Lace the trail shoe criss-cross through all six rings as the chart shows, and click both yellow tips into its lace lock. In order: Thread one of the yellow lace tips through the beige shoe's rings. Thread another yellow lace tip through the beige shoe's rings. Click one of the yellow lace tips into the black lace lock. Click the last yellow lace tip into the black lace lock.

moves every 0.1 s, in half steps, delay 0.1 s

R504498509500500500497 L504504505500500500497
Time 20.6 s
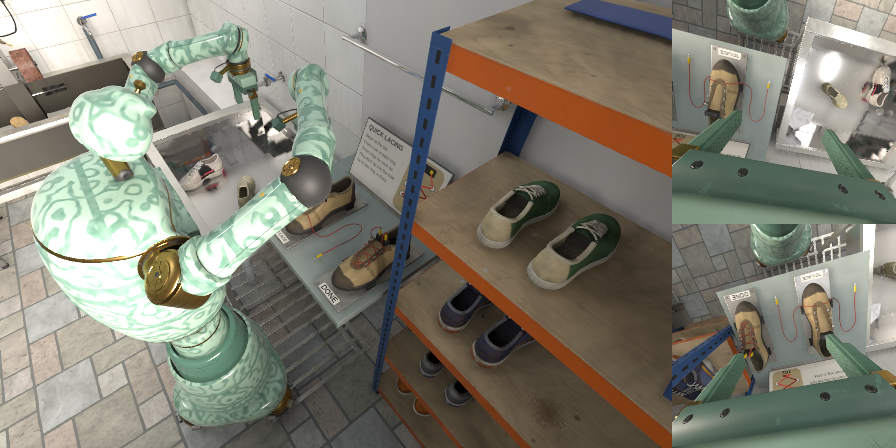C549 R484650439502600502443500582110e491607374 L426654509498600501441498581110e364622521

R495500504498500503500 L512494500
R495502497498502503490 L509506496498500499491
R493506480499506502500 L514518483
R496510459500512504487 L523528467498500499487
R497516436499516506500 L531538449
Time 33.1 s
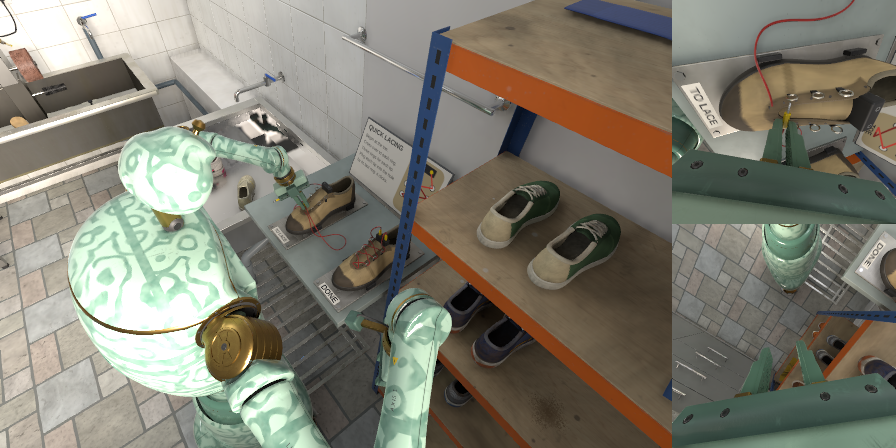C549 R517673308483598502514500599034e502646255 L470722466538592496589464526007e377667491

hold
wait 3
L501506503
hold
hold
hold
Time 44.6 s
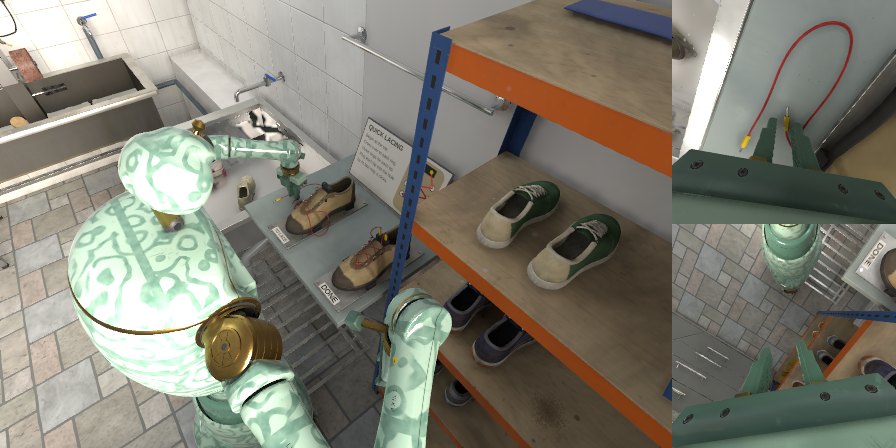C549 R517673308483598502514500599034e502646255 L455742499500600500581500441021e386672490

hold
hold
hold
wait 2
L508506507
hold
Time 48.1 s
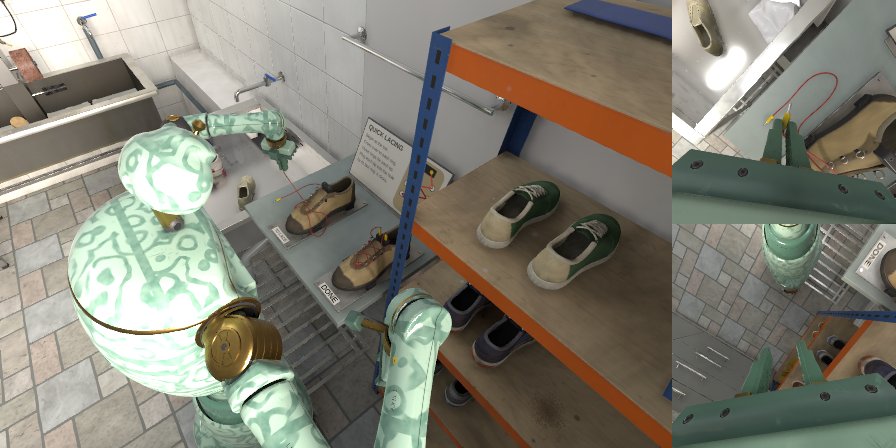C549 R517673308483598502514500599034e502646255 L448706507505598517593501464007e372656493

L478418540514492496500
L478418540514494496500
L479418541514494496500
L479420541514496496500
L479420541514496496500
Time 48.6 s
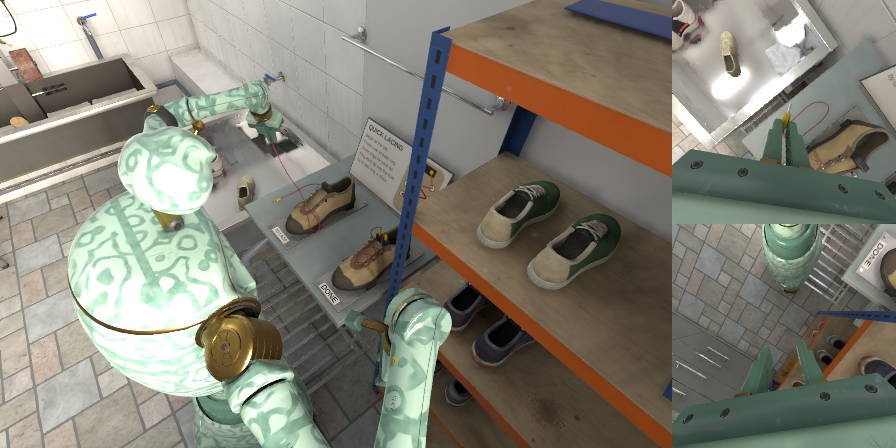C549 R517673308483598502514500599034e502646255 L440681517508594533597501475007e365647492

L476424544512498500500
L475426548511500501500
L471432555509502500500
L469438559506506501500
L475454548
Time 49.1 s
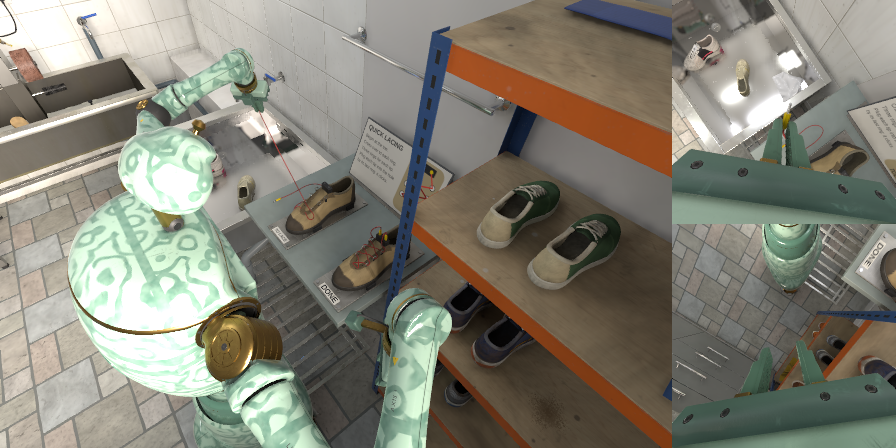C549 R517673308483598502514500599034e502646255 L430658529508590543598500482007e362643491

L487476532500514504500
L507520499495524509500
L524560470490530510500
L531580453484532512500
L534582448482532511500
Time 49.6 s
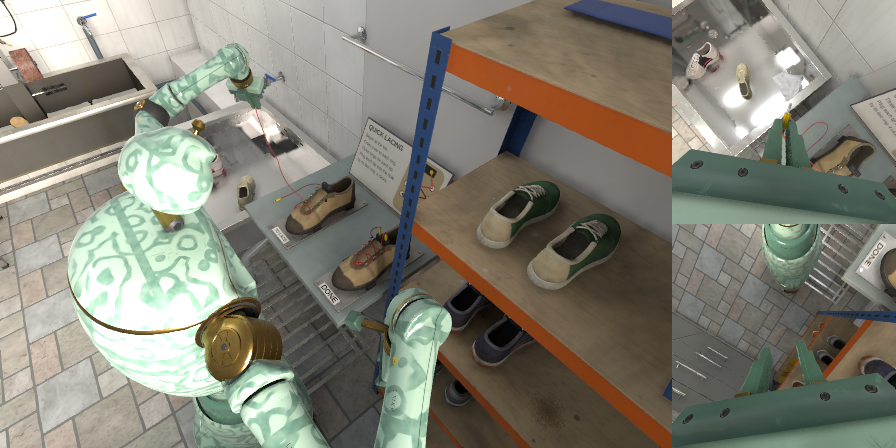C549 R517673308483598502514500599034e502646255 L431664525509592537595503468007e361644491

L535584446482532511500
L535584446482532508500
L535582446482532508500
L535582446483532509500
L534582448485534510500
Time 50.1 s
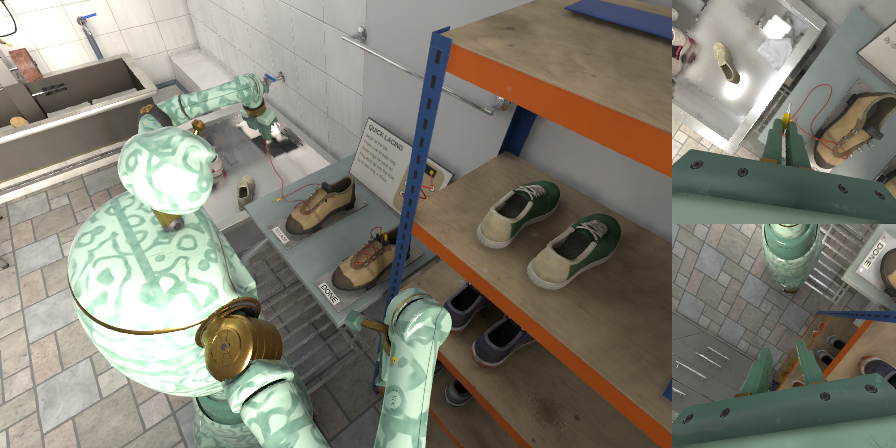C549 R517673308483598502514500599034e502646255 L439683510509597523585505447007e362648491

L536580449487536511500e535506508
L536578452490542513500e545506509
L537578450494550515500
L538578453497556514500
L539574455500562516500
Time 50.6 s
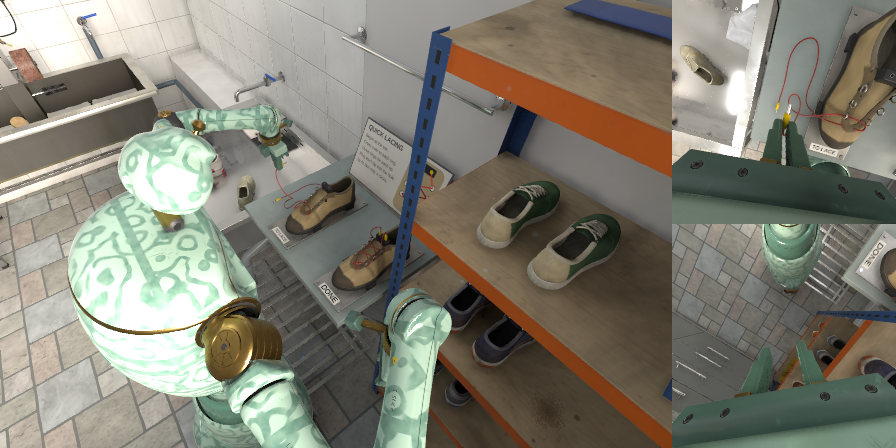C549 R517673308483598502514500599034e502646255 L447704495503599513558509419007e370654493

L541564456503564515500
L542552457507566516500
L543536460511566513500
L546520464515564511500
L548510467517564510500
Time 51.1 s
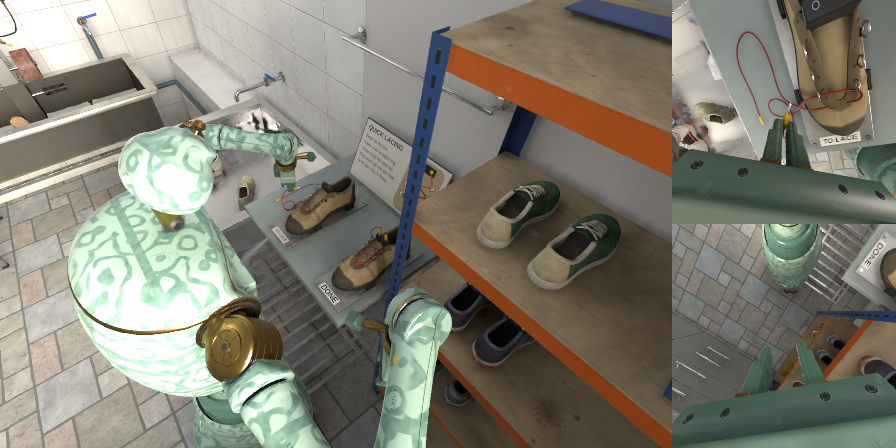C549 R517673308483598502514500599034e502646255 L457716482499598521502521402007e384663492

L552508469518564508500
L555510476517562507500
L555514483516558509500
L544520490510540506500
L528524500503518502500
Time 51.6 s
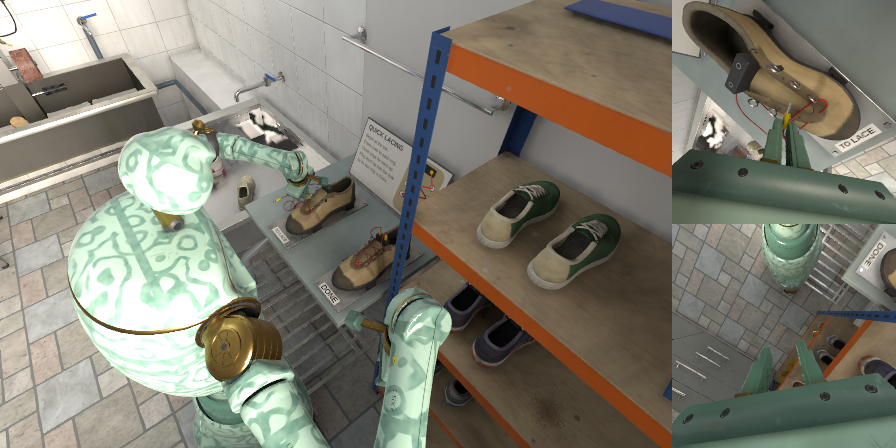C549 R517673308483598502514500599034e502646255 L471717475508592537450536421007e396668490

L514520503
L507514504499504502500
hold
hold
hold
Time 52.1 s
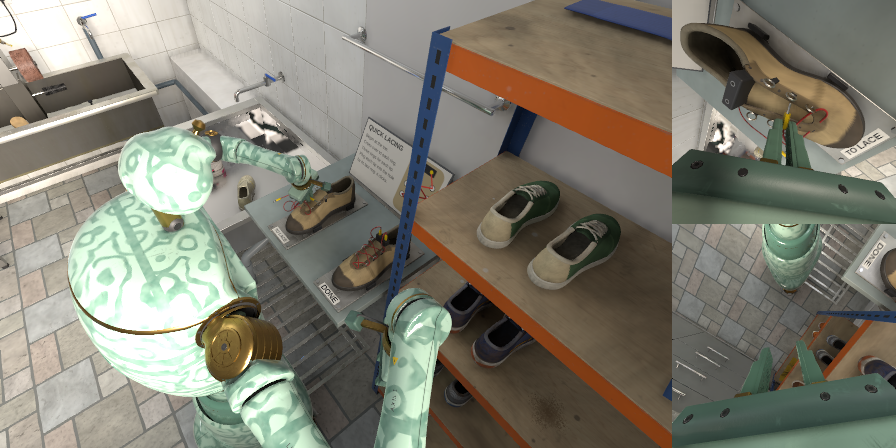C549 R517673308483598502514500599034e502646255 L473719474510592539447537424007e399670489

hold
L503508504
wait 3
L504510505497504501500
L506512506497508501500
L509514505496510500500
L511516504495512497500
L513516505495514497500
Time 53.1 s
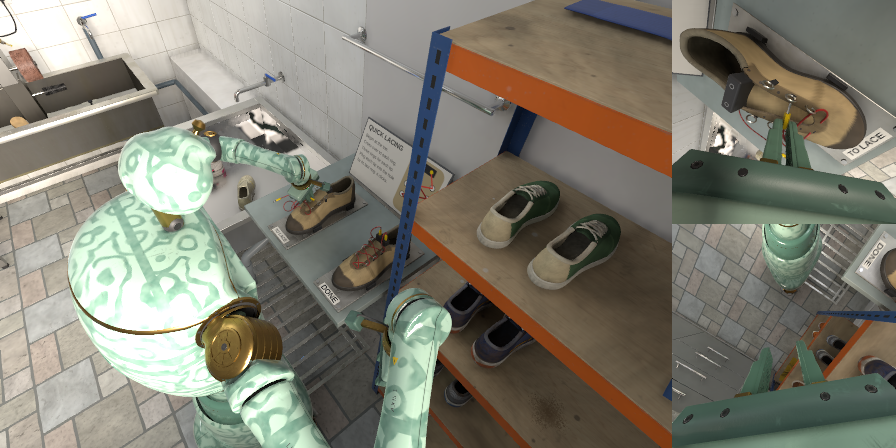C549 R517673308483598502514500599034e502646255 L474720475513592537443537427007e397671489

L513516505497514498500
L511514504497512498500
L511512501495512497500
L509512500495508497500
L509510500497506498500
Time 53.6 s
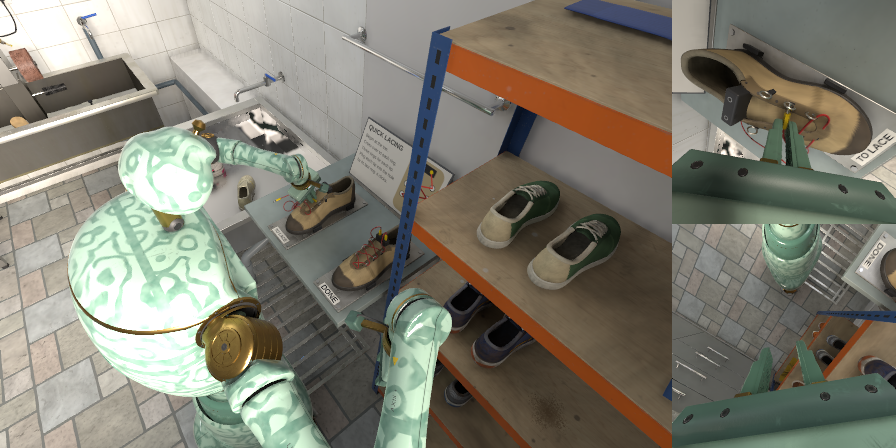C549 R517673308483598502514500599034e502646255 L476721474520592533437538432007e395672489

hold
hold
hold
L503510502499500502500
L506510501
L509510500
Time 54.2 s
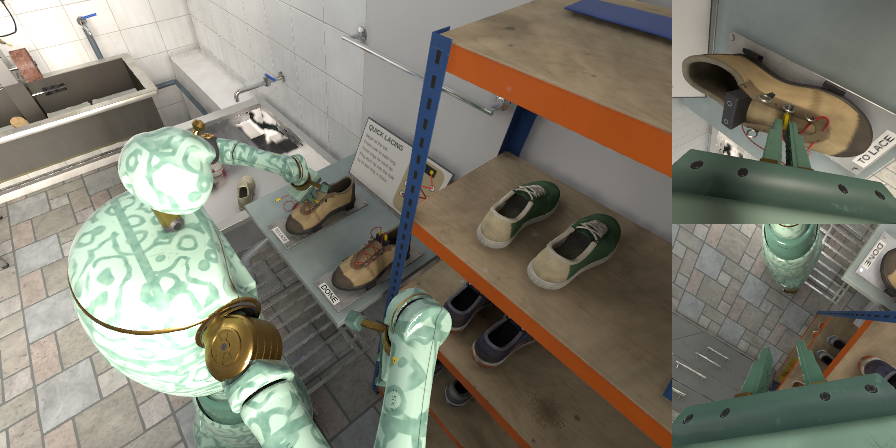C549 R517673308483598502514500599034e502646255 L477721474521592533436538433007e395672489

L510510499
L509510496
L509510496
L510508499
L509508500
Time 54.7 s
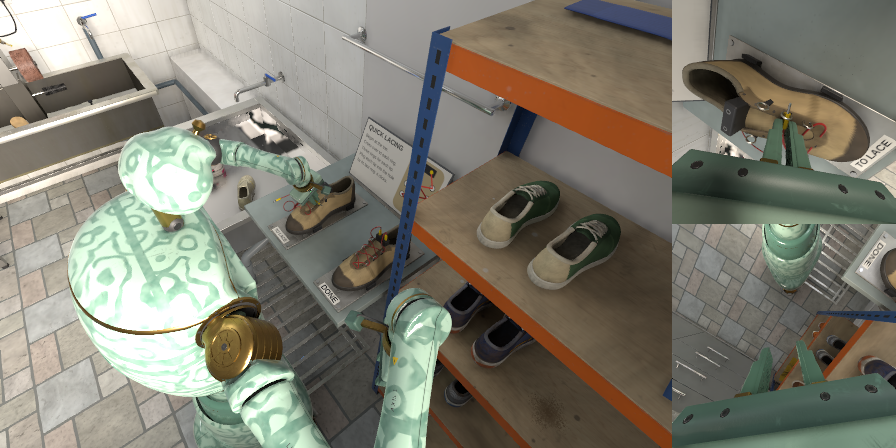C549 R517673308483598502514500599034e502646255 L479721472521592533436538433007e397673488

hold
hold
hold
L503510504499500502510
L503510504499500502508
hold
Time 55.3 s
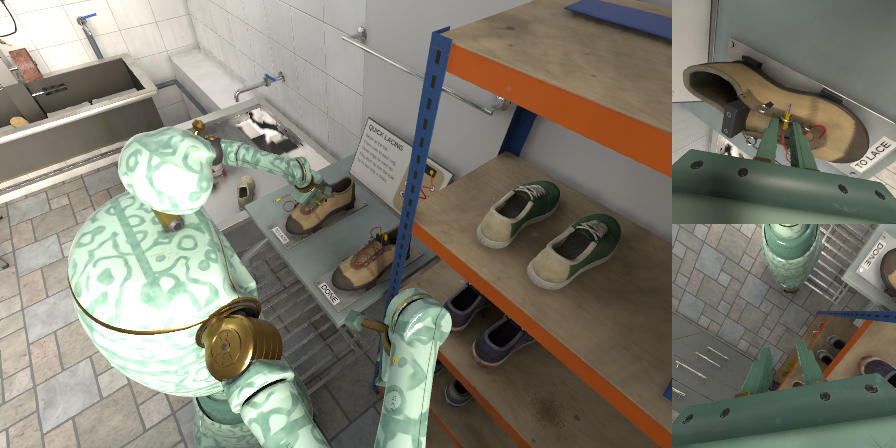C549 R517673308483598502514500599034e502646255 L479721472521592533436538434016e398673488

L503508504497500501500
L503506502
L503500499
L502494497497500501503
L502494497
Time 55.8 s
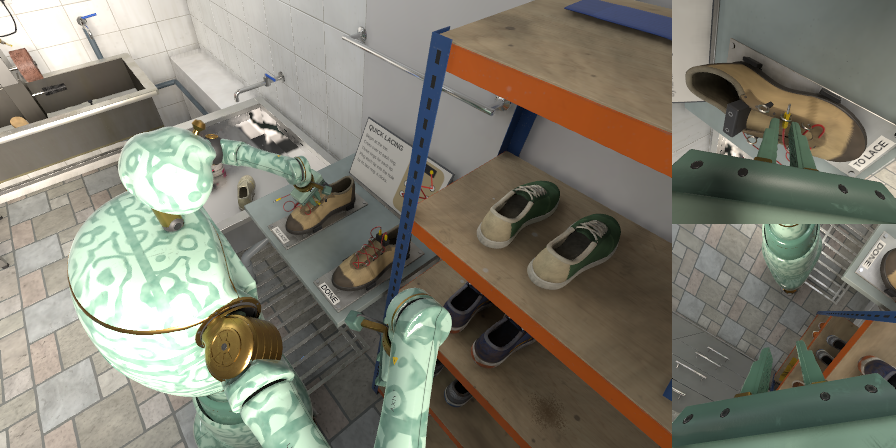C549 R517673308483598502514500599034e502646255 L479720471521592533436538433015e398673488

L502498497
hold
L503508504499502502500
hold
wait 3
L510508499496502500500
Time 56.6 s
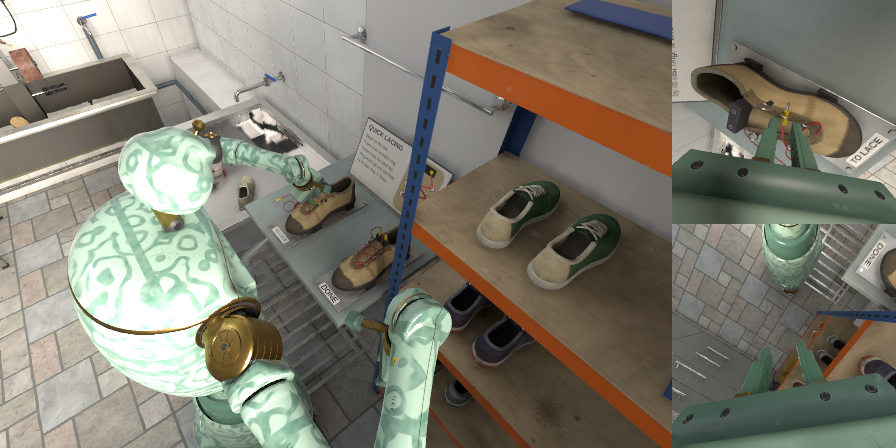C549 R517673308483598502514500599034e502646255 L479718470521592533436538434018e398672489

L518510492492502498500
L524514486491502495500
L525516484492502493500
L522520489493502496500
L516524500
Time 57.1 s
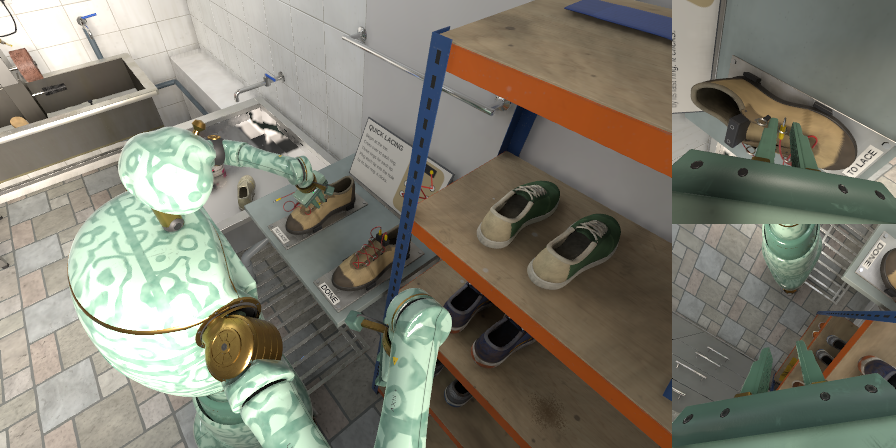C549 R517673308483598502514500599034e502646255 L483719466526592528436538433018e400673488

L511522504
L507518504498500499500
hold
hold
hold
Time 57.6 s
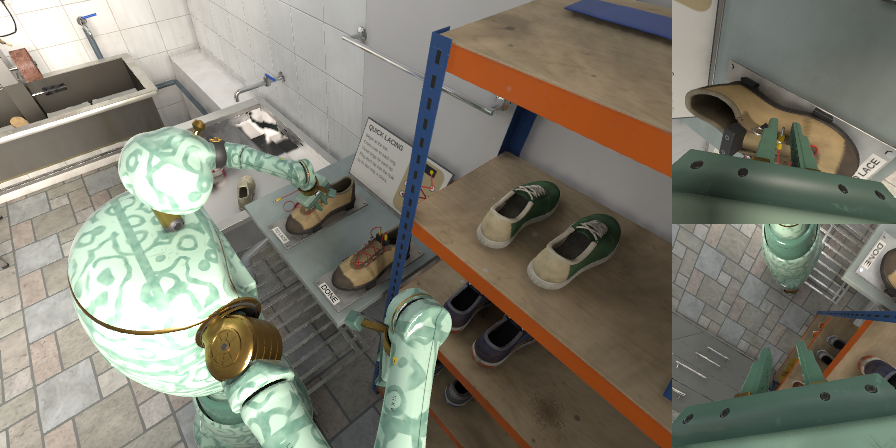C549 R517673308483598502514500599034e502646255 L485722466527592527436538433018e401675487

L504508505497500501482
hold
hold
L503510504499498502500
hold
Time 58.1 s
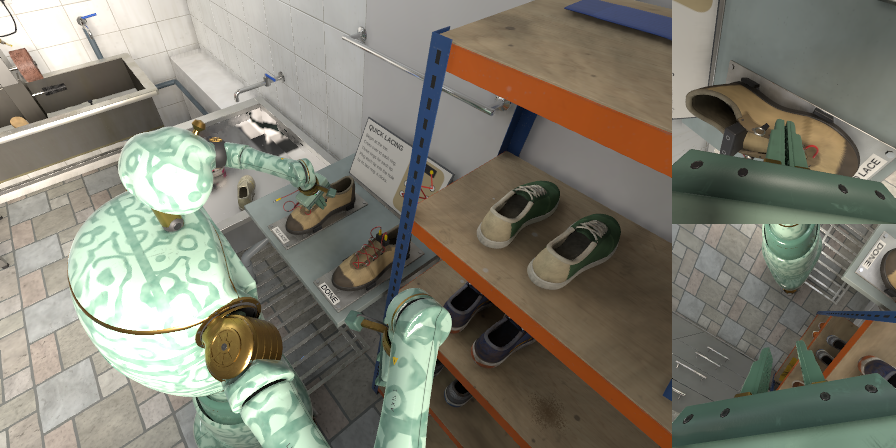C549 R517673308483598502514500599034e502646255 L485722466527592527436538433002e401675487

hold
L508508502497494501500
L511508501497484501500
L519508499498470499500
L526506499497460496500
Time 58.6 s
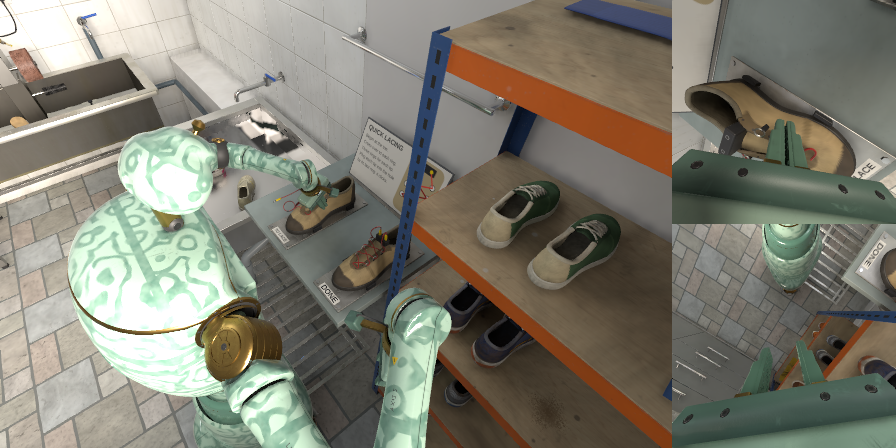C549 R517673308483598502514500599034e502646255 L486722466524592529443538427002e403675486

L536496497490462485500
L542488494483472472500
L550482489480482470500
L557482484479488479500
L566484473479496497500
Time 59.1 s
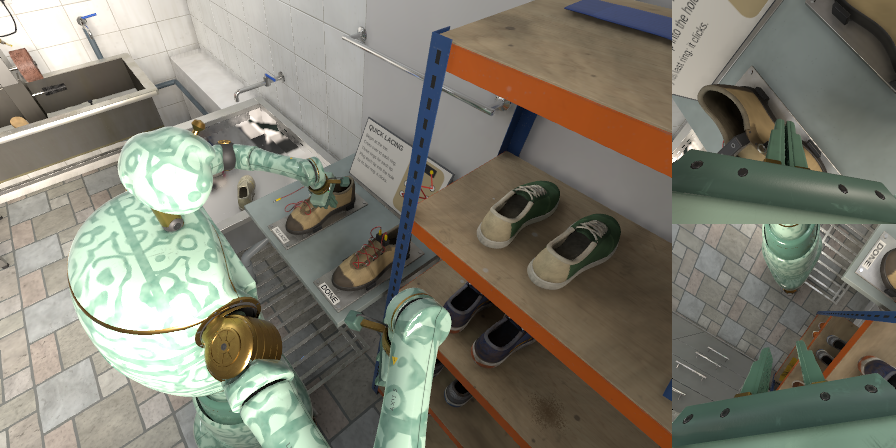C549 R517673308483598502514500599034e502646255 L498716463534591524473534410002e410675484

L573486463479504513500
L574488454477508521500
L572488449475508525500
L568492449475506525500
L557504459479498521500
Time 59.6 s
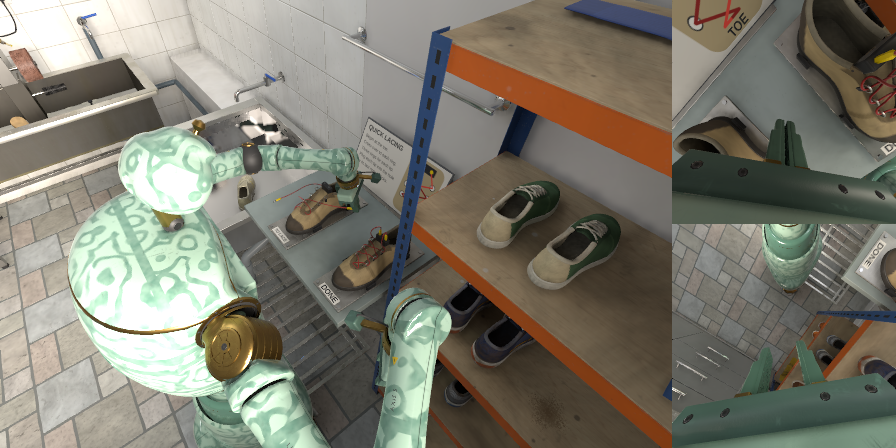C549 R517673308483598502514500599034e502646255 L516712451519598504465510407002e430671474

L528536486485480515500
L500568516493460508500
L482588536498448503500
L478596540500446504500
L482590536500454504500
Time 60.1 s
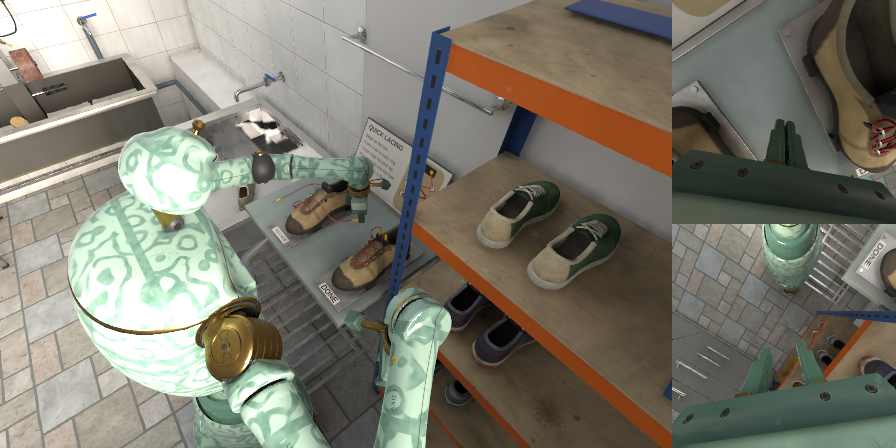C549 R517673308483598502514500599034e502646255 L517729452508600498500498400002e438674465

L489578528501464503500
L495562518500478500500
L501544510500492500500
L504530505
L505520503500500500519
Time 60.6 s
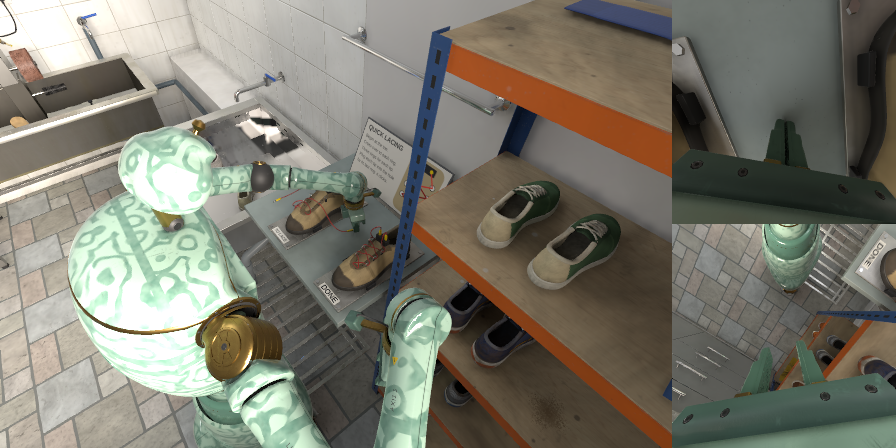C549 R517673308483598502514500599034e502646255 L514743455508600500518499402002e437680463

L505514503
hold
hold
L505504503
L501498503
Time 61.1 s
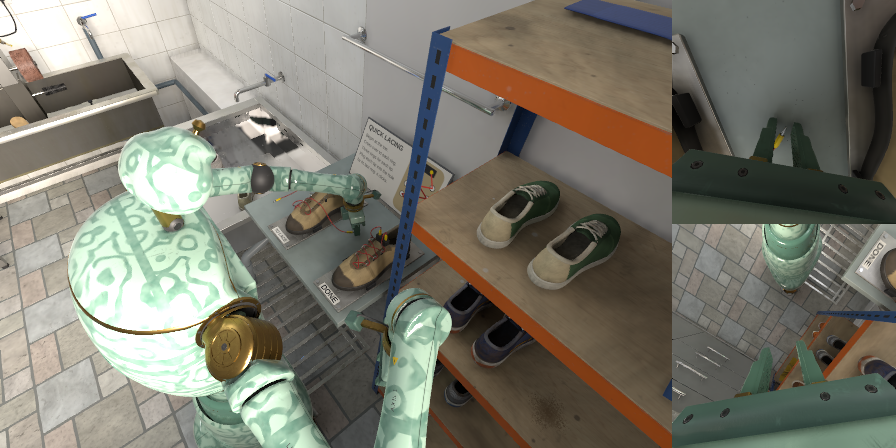C549 R517673308483598502514500599034e502646255 L514743455508600500518499402021e437680463

L494492503499504502500
L480494503499514506500
L470498499499522511500
L472504500499522511500
L480508503500518509500
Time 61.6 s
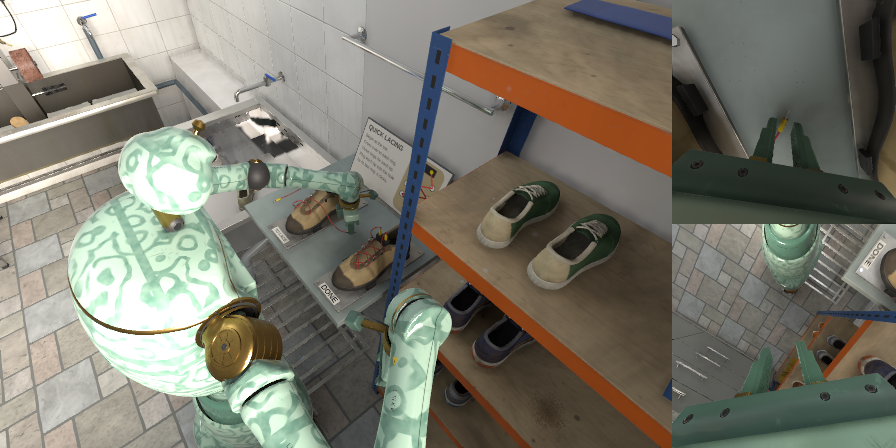C549 R517673308483598502514500599034e502646255 L508741454503600500507500400021e434680466

L492508502499510506500
hold
hold
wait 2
L507506504
hold
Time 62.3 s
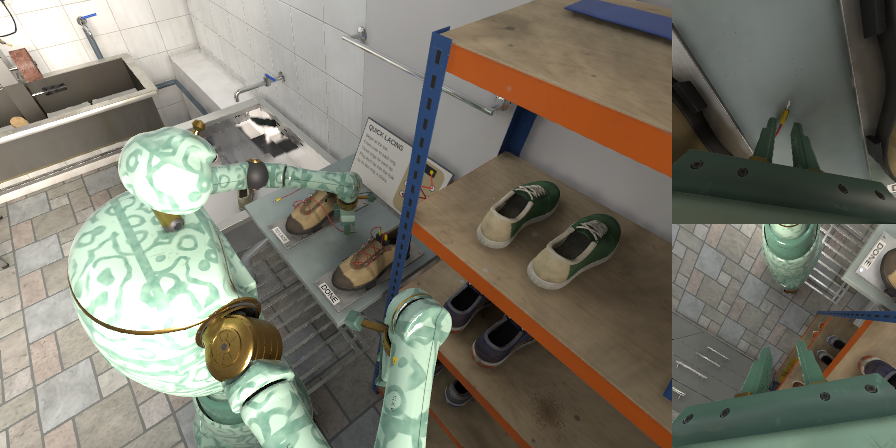C549 R517673308483598502514500599034e502646255 L506741454500600500500500400021e433680467

hold
hold
L505510503500502500500
L505514503500504500500
L504520505499508502500
L503522506499510502500
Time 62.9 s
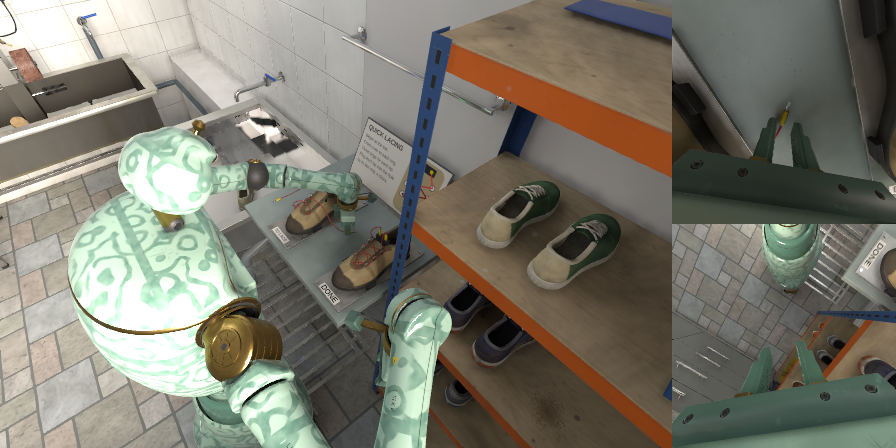C549 R517673308483598502514500599034e502646255 L506742454500600500499500400021e433680467

L503520506500508500500
L504516505
hold
hold
L505508503499502502479
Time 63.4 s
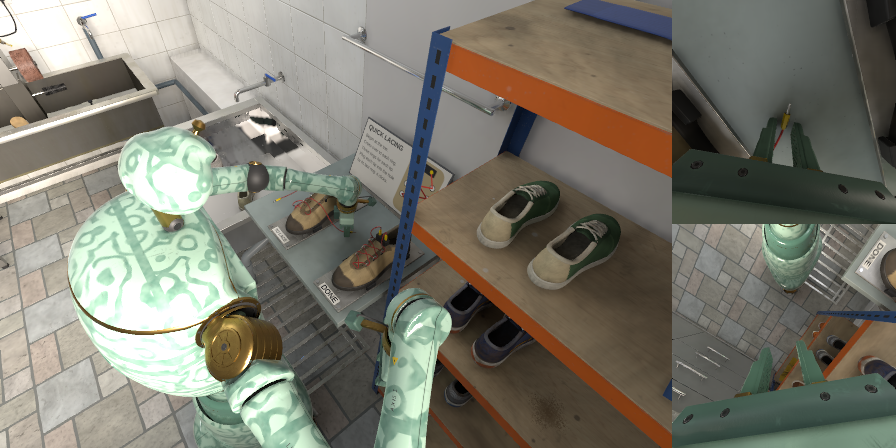C549 R517673308483598502514500599034e502646255 L506745455500600500494500400021e433682466

hold
L504508505
hold
hold
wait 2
L504496505
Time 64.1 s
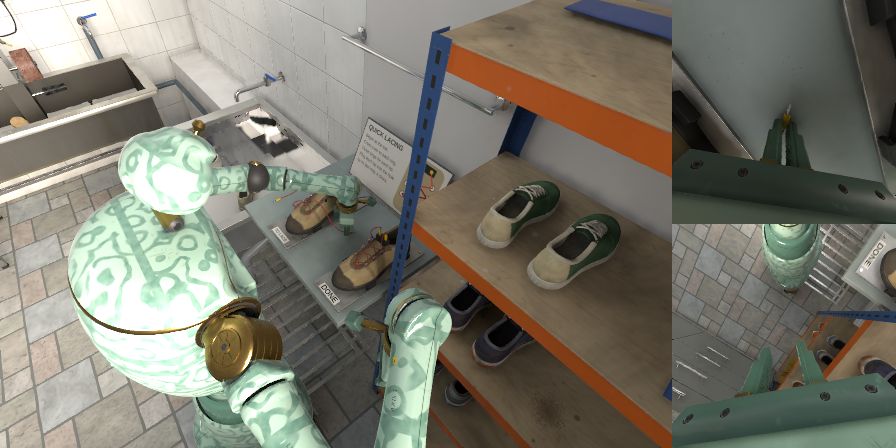C549 R517673308483598502514500599034e502646255 L506745455500600500493500400007e433682466

L505480503
L505456503498500499500
L504438500499500497500
L504426493497500494500
L502416488497502489500
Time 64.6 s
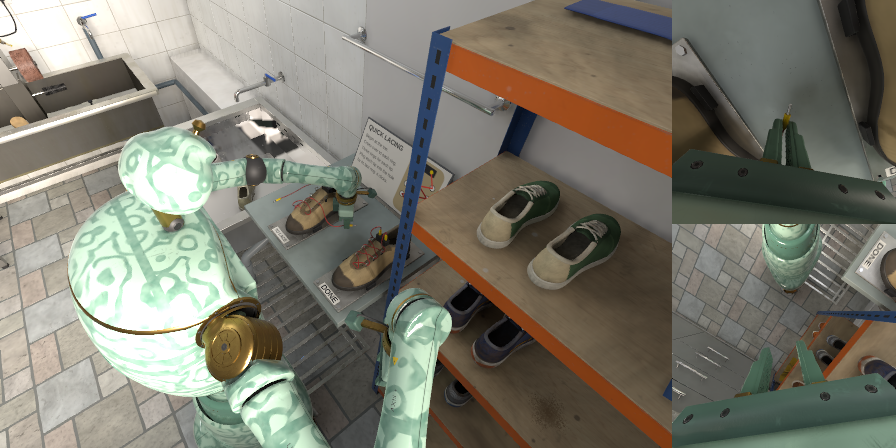C549 R517673308483598502514500599034e502646255 L506732454502600500493501400007e432678469

L501414482496504486500
L502410480495504484500
L503410479495504481500
L502408476495504481500
L502406476495504481500
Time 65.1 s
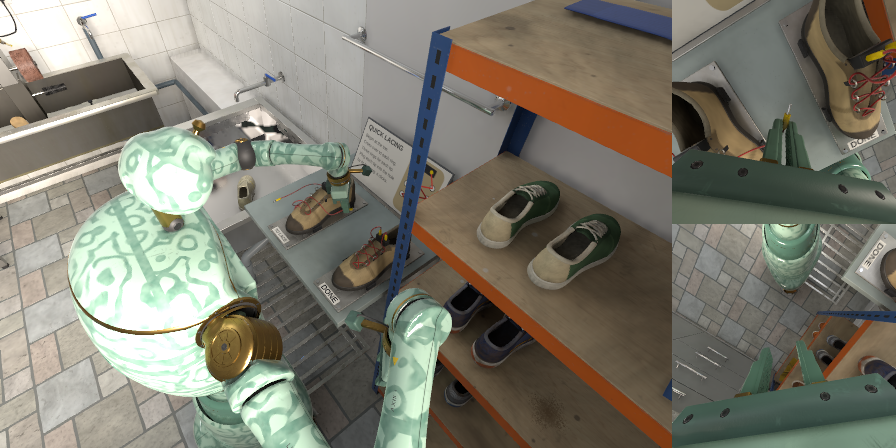C549 R517673308483598502514500599034e502646255 L505703447521598498489500401007e424668480

L501410478494504483500
L503410479494502483500
L504408477495504481500
L507408476496504482500
L511410472495504484500
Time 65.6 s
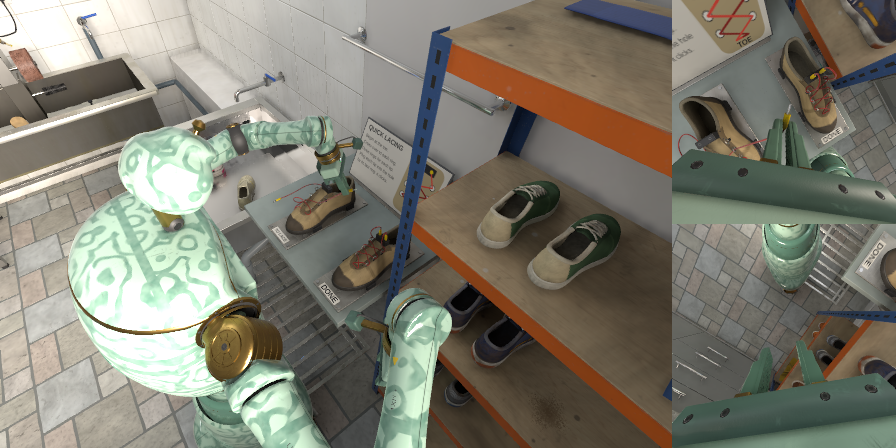C549 R517673308483598502514500599034e502646255 L505677440538592494486500401007e422657484

L520414465496502486500
L526420462497502489500
L529428464497500494500
L527446469497498498500
L510494487497488505500
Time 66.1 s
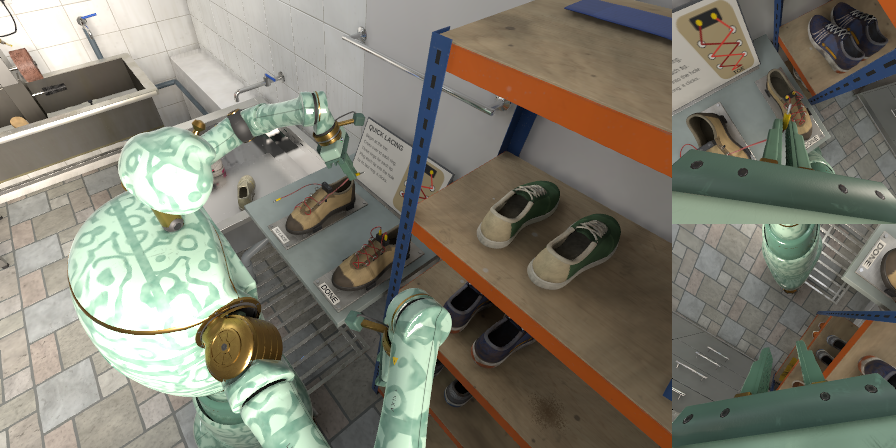C549 R517673308483598502514500599034e502646255 L510657430545589492485499401007e428646481

L489544508495476513500
L476576523493470517500
L470590529493468521500
L469594531494468522500
L469592531494468522500
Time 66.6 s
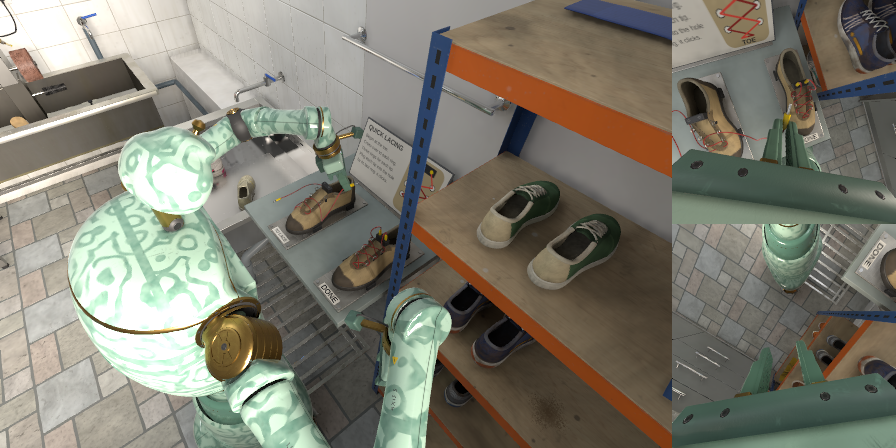C549 R517673308483598502514500599034e502646255 L504672433533594499511495401007e427646482

L469592531491464520500
L468588533489462519500
L468588537487456515500
L470580541486450513500
L470580545483444509500
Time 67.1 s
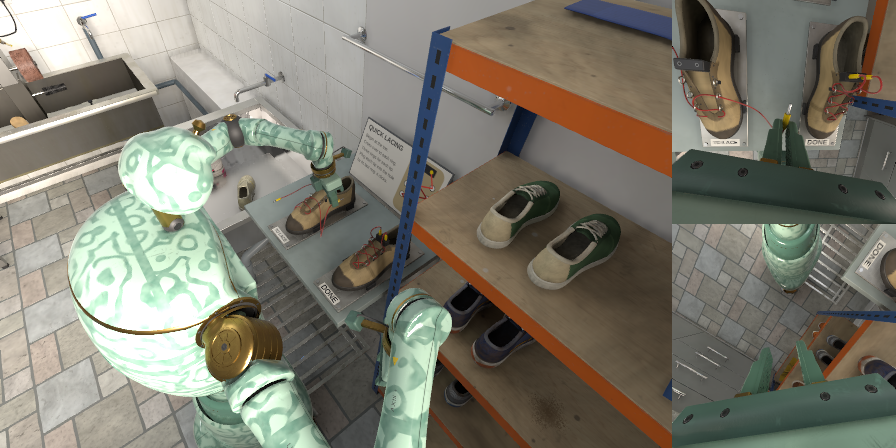C549 R517673308483598502514500599034e502646255 L494696441517599499548491413007e420654485

L470576550481442505500
L472564551481440501500
L473552552480438498500
L478534552482440495500
L480520553484440488500
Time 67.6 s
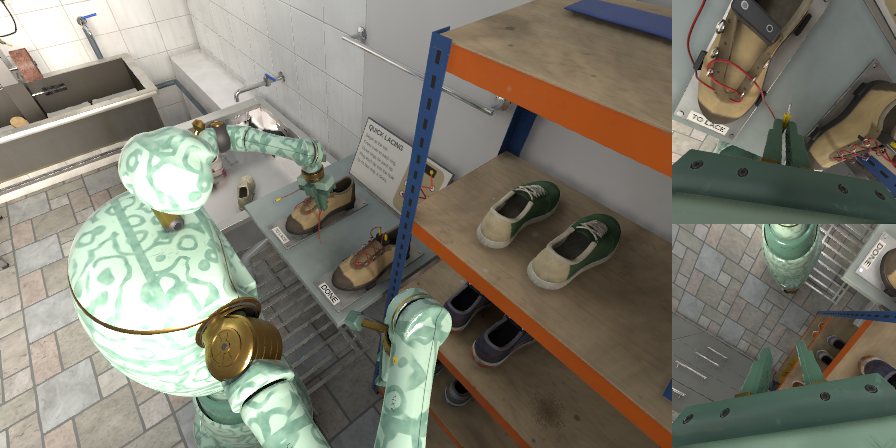C549 R517673308483598502514500599034e502646255 L485713456519598491590479462007e403662490

L482510556485440487500
L486506558483440486500
L494508563484440484500
L500512562487446486500
L506518547491466491500
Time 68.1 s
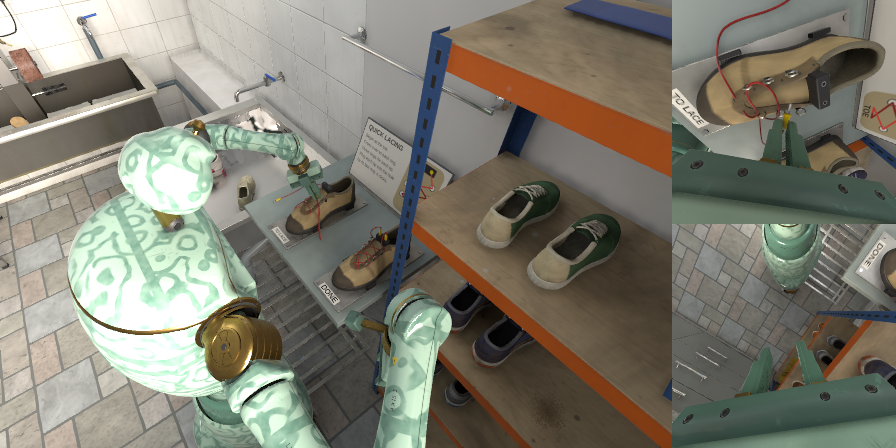C549 R517673308483598502514500599034e502646255 L481714472538592494591464520007e386663492

L507522529495488497500
L506518515
hold
L503508504502502501500
hold
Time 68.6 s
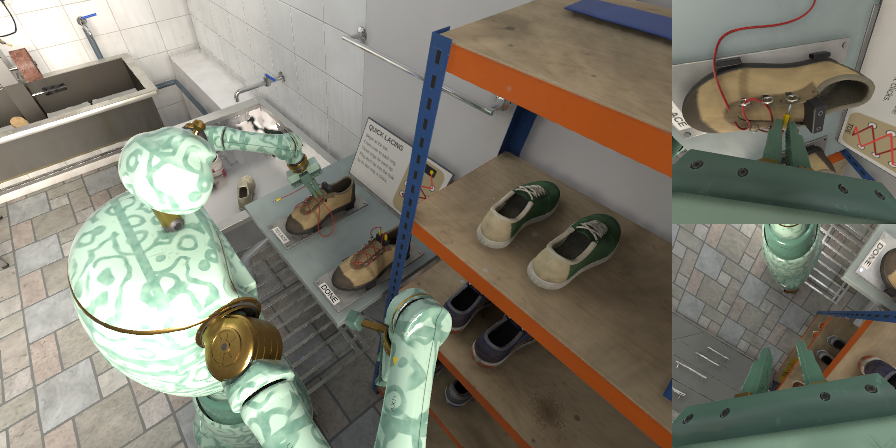C549 R517673308483598502514500599034e502646255 L481716475540591495589462526007e385665492

hold
hold
hold
hold
hold
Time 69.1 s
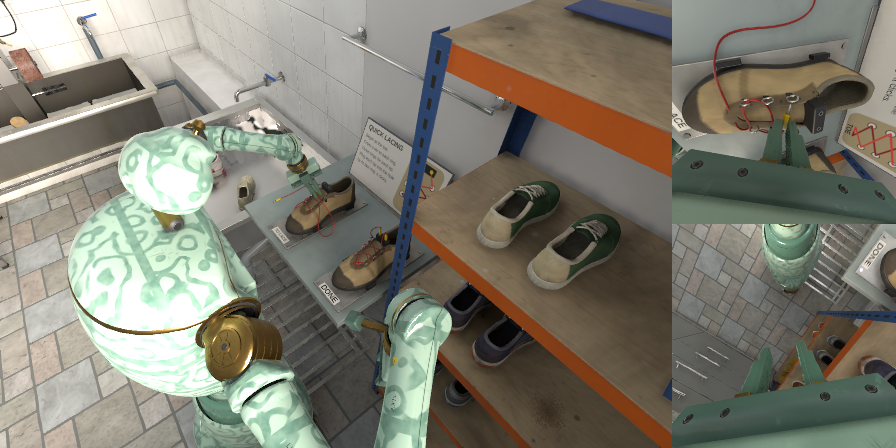C549 R517673308483598502514500599034e502646255 L481716475540591496589462526007e385665492

hold
hold
hold
L504506505499500502500
L506506506499498502500
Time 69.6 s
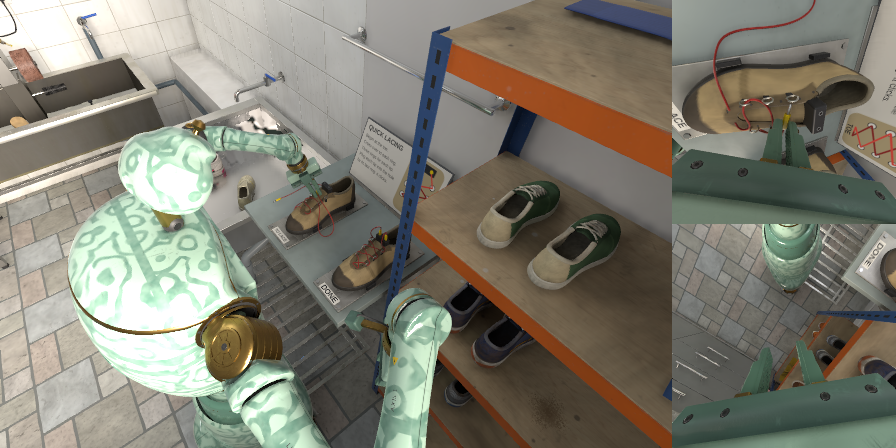C549 R517673308483598502514500599034e502646255 L481716475540591496589462526007e385665492

L508508507499496502500
L507512508502492501500
L508512511503488502500
L508510511503488502500
L507510513503490502500
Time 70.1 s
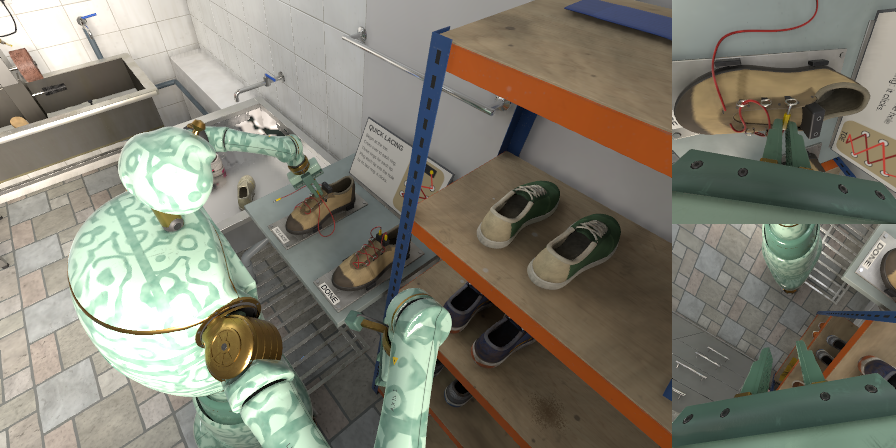C549 R517673308483598502514500599034e502646255 L482717476540592501586462534007e387665492

L505510512501492503500
L503510511501492503500
L504508509501494503500
L503508506
L503508506499498502500
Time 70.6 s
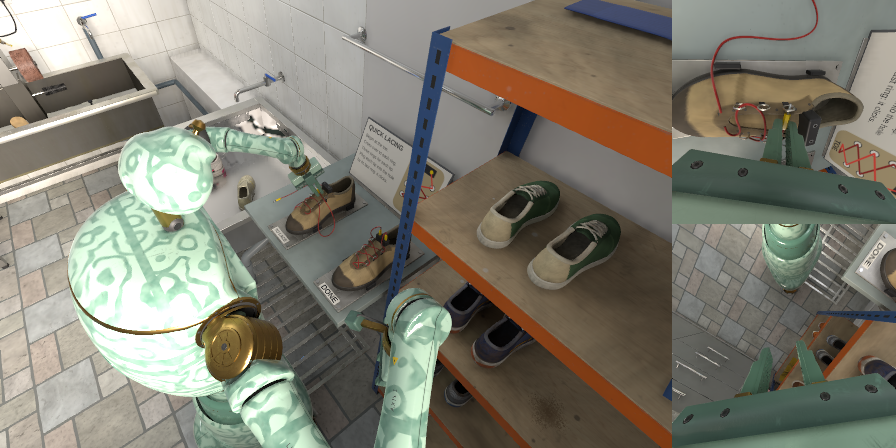C549 R517673308483598502514500599034e502646255 L482718478539592507584462540007e388665492

hold
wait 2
L503508504
L502508505
L500508509500502500500
L499508511
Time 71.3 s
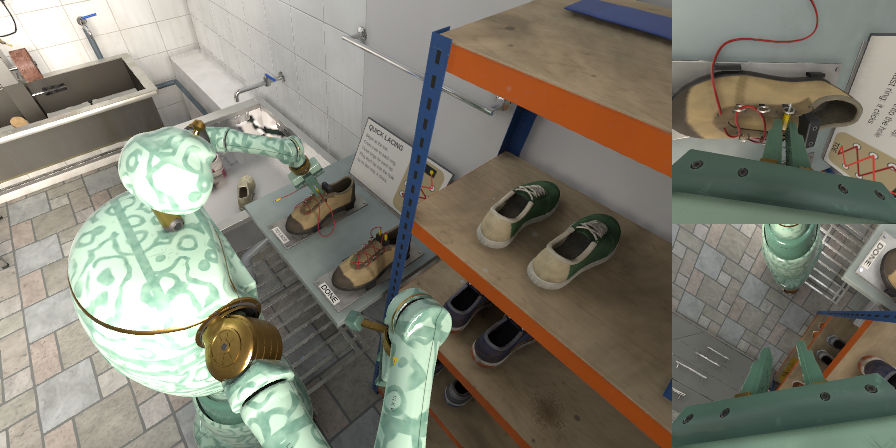C549 R517673308483598502514500599034e502646255 L482718479539592508583461540007e387665492

L500508512497502501500
L500508512
L500508512
hold
L502508505
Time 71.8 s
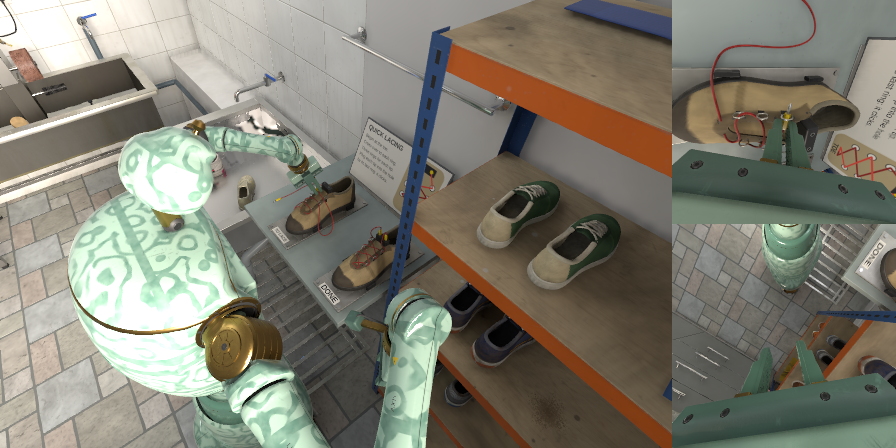C549 R517673308483598502514500599034e502646255 L481718481539592507583461540007e386665492

hold
hold
L504506505499502502510
L504506505499502502508
hold
L501502503
